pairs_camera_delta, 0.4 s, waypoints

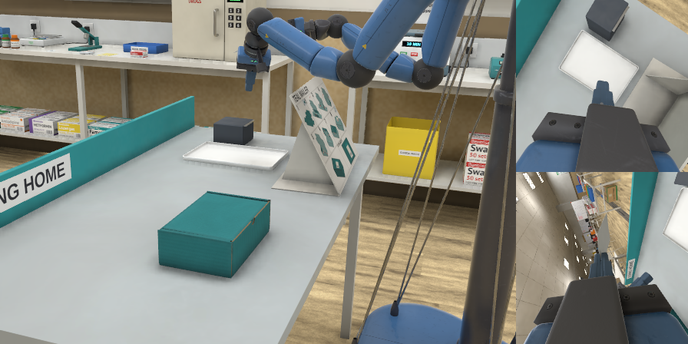R 31 -425 1860, -98 17 7, 18 95 24, 0. L -27 -262 1760, -15 68 71, 99 9 12, 0. Base. Camera 546, 2 -95 -31

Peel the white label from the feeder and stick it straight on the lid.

R: position x=+0 y=+0 z=-2 rotation rx=-0.3 ry=-0.1 rz=+0.4 grip=-1 | L: position x=+0 y=+0 z=-1 rotation rx=+0.1 ry=+0.0 rz=+0.0 | base forward=-20 left=+76 turn_left=-0.6
